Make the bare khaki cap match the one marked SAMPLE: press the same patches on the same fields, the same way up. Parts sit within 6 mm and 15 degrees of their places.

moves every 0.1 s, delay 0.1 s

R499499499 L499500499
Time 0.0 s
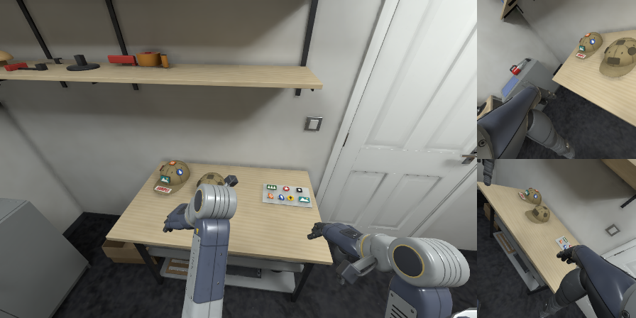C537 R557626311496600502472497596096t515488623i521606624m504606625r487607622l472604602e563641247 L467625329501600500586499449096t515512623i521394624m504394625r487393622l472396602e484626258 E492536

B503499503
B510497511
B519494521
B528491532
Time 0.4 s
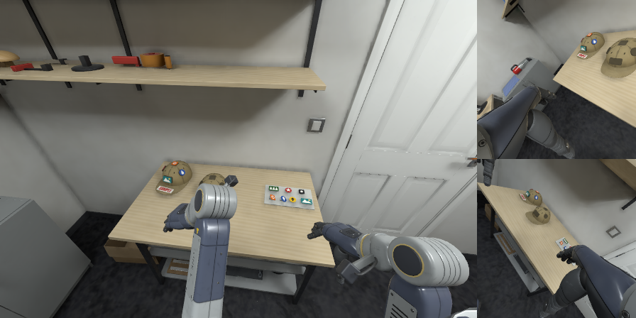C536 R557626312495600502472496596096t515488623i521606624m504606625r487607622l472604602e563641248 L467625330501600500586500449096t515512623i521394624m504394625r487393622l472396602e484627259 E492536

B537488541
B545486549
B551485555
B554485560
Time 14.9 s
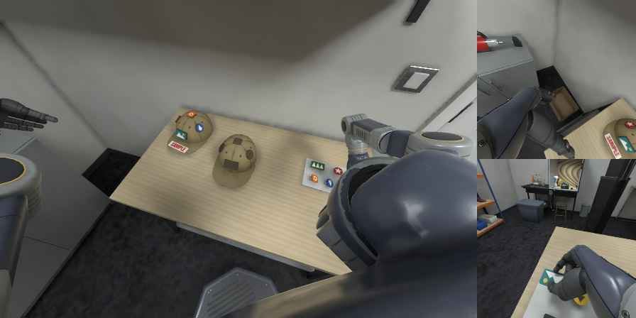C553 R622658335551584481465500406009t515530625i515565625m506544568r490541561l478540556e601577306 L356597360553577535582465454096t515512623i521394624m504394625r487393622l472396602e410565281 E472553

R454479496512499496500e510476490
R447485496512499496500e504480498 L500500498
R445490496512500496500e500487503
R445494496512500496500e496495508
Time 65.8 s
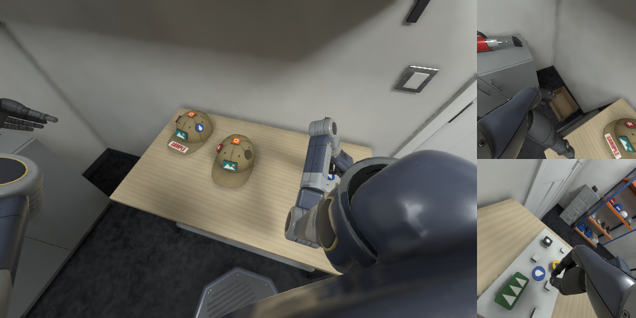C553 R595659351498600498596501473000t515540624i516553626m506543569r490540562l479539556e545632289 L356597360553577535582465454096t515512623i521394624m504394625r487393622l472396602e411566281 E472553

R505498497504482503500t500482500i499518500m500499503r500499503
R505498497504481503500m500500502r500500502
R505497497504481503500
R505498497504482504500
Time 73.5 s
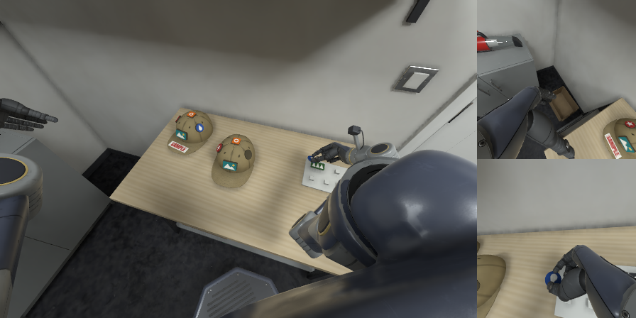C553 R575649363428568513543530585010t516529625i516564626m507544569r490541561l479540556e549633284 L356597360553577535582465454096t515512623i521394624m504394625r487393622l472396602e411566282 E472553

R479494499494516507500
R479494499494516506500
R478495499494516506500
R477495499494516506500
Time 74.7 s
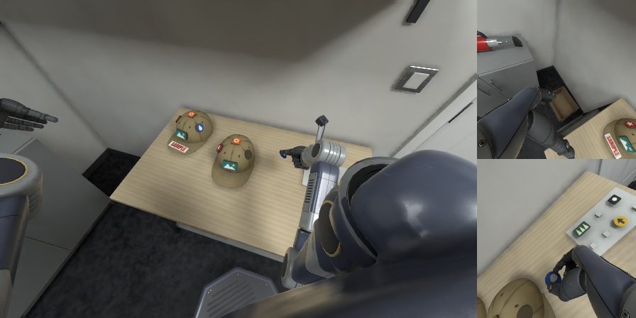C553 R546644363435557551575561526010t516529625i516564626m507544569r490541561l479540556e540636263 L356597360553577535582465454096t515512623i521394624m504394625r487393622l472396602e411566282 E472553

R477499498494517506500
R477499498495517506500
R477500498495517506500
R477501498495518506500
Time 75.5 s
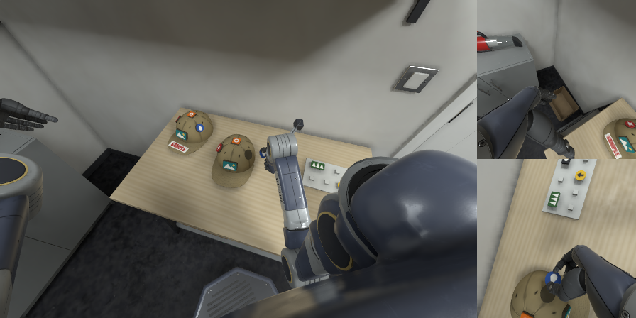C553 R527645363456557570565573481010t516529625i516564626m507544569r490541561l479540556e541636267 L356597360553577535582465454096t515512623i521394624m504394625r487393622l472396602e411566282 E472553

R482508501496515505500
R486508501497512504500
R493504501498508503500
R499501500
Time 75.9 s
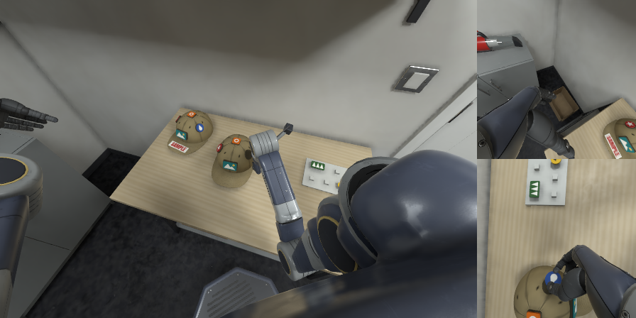C553 R519648364468558575554576464010t516529625i516564626m507544569r490541561l479540556e540635272 L356597360553577535582465454096t515512623i521394624m504394625r487393622l472396602e411566282 E472553

hold
hold
hold
hold
R496505505500500499500
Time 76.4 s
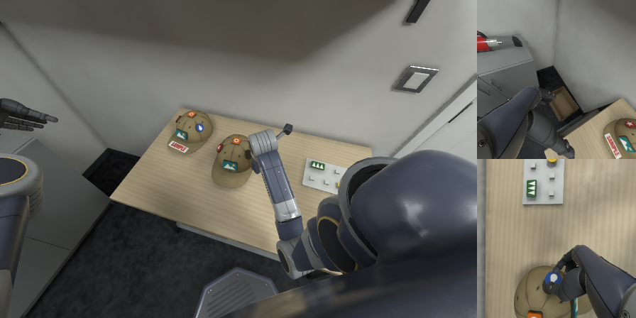C553 R519648364470558576551577462010t516529625i516564626m507544569r490541561l479540556e539635273 L356597360553577535581465454096t515512623i521394624m504394625r487393622l472396602e411566282 E472553

R491510510
R490510509500499499500
R492508506
R494506504
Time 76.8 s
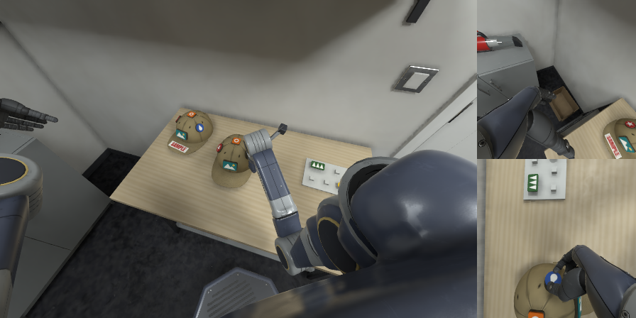C553 R516652368470559575553576462010t516529625i516564626m507544569r490541561l479540556e538635275 L356597360553577535582465454096t515512623i521394624m504394625r487393622l472396602e411566282 E472553

R495504502
R497503500
R499502500
hold
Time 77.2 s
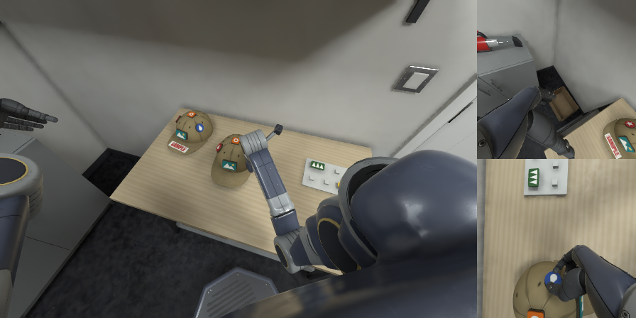C553 R514654369470558576553576462011t516528625i516564626m507544569r490541561l479540556e538635276 L356597360553577536582465454096t515512623i521394624m504394625r487393622l472396602e411566282 E472553

hold
hold
hold
R502500498
R504499497
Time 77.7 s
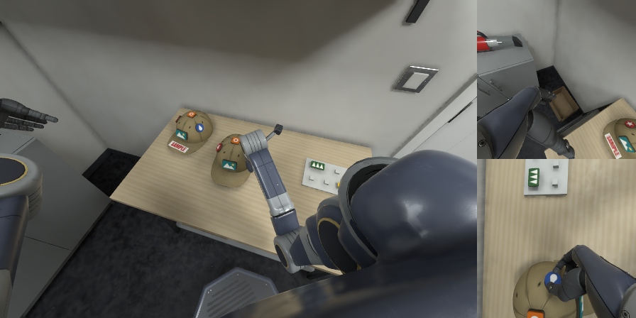C553 R514653369470558575553576462011t516528625i516563626m507544569r490541561l479540556e538635276 L356597360553577535582465454096t515512623i521394624m504394625r487393622l472396602e411566282 E472553

R505498497
R505497497
hold
R502499498
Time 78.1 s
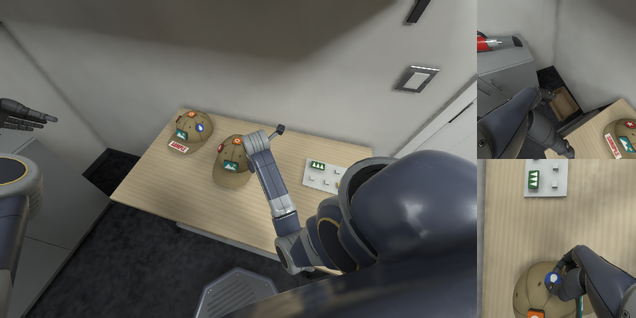C553 R515653368470559575553576462010t516529625i516564626m507544569r490541561l479540556e538635275 L356597360553577535581465454096t515512623i521394624m504394625r487393622l472396602e411566281 E472553

hold
hold
hold
R501500499t500504499i500497499
R502501498t499492500i499508500m500500502r500500501l500500501
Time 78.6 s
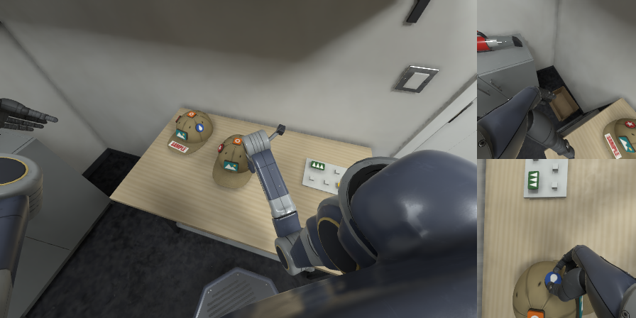C553 R516653368470559575553576462010t516529625i516564626m507544569r490541561l479540556e538635275 L356597360553577535581465454096t515512623i521394624m504394625r487393622l472396602e411566282 E472553

R504499497t499480500i499521500m500499504r500499503l500499503
R507494494t499476500i499525500r500499505l500499504
R513486486i500518499m500499503r500499503
R517479478m500500502
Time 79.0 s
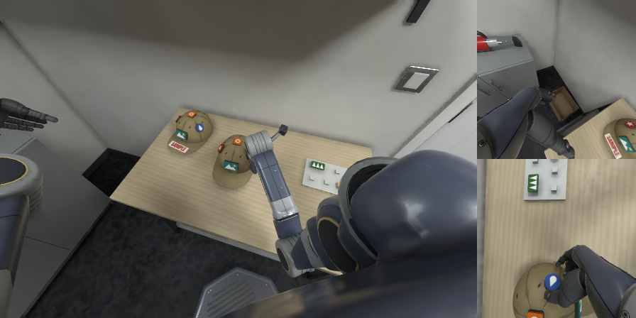C553 R518651366470559575553576462040t515510625i514585626m507543572r491540565l479539559e539635273 L356597360553577535581465454096t515512623i521394624m504394625r487393622l472396602e411566281 E472553

R517478473
R514479470
R512479463
R510479457
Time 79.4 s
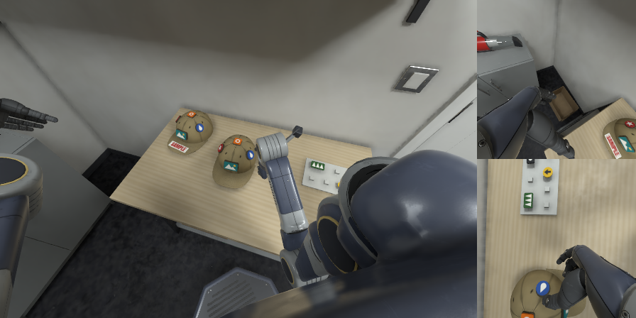C553 R524642354470559575553576462047t515504625i515589625m507543574r491540566l479539560e541636267 L356597360553577535581465454096t515512623i521394624m504394625r487393622l472396602e411566282 E472553

R508481458
R506484466
R503491480
hold
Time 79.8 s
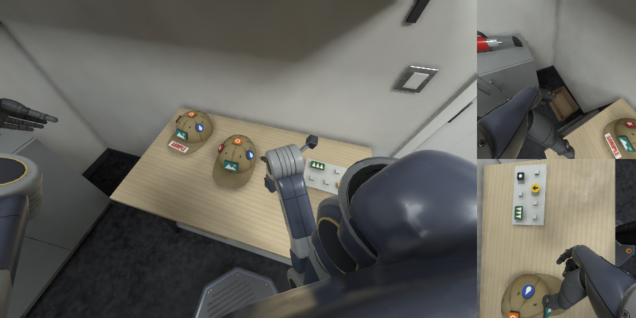C553 R527634338470559575553576462047t515504625i515589625m507543574r491540566l479539560e544635257 L356597360553577535581465454096t515512623i521394624m504394625r487393622l472396602e411566282 E472553

R500500499
hold
hold
hold
hold
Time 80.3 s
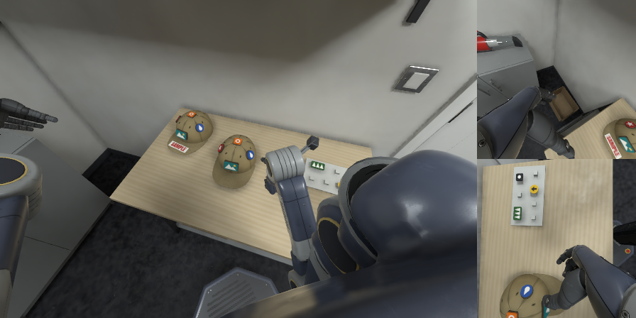C553 R527634337470559575553576462047t515504625i515589625m507543574r491540566l479539560e544635256 L356597360553577535582465454096t515512623i521394624m504394625r487393622l472396602e411566282 E472553

hold
R501500499
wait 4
R501500500
hold
hold
hold
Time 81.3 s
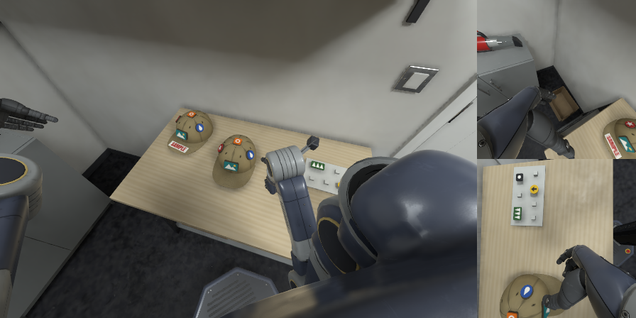C553 R527634338470559575553576462047t515504625i515589625m507543574r491540566l479539560e544635256 L356597360553577535581465454096t515512623i521394624m504394625r487393622l472396602e411566282 E472553

hold
hold
hold
hold
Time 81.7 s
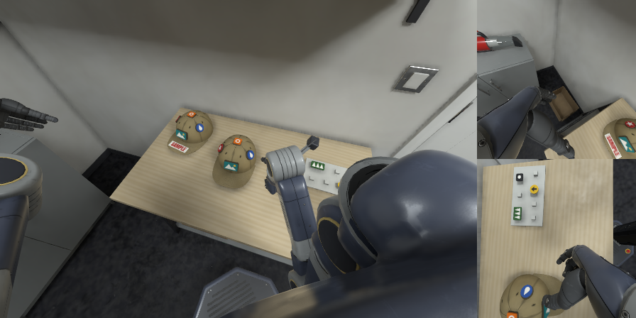C553 R527634338470559575553576462047t515504625i515589625m507543574r491540566l479539560e544635256 L356597360553577535581465454096t515512623i521394624m504394625r487393622l472396602e411566282 E472553

hold
hold
hold
hold
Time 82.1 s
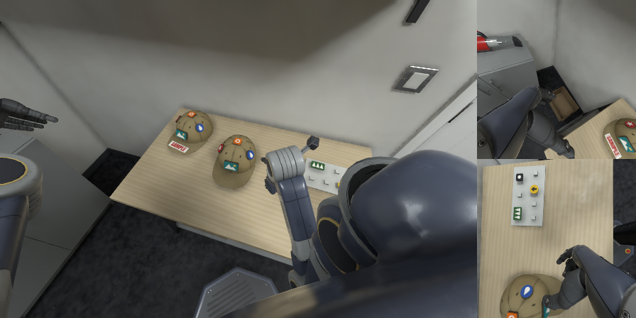C553 R527634338470559575553576462047t515504625i515589625m507543574r491540566l479539560e544635256 L356597360553577535581465454096t515512623i521394624m504394625r487393622l472396602e411566282 E472553

done
